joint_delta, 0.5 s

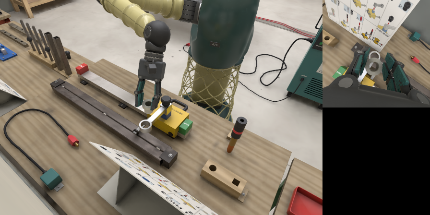R joints 116 38 74 95 84 70 57, 893 -136 1088, 53 3 -85, 5 -100 -1, 44. Torso joints 552. Base. Camera 1385 93 1611, -66 -24 -71, -35 94 1

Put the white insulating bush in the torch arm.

R491498494495489489501490
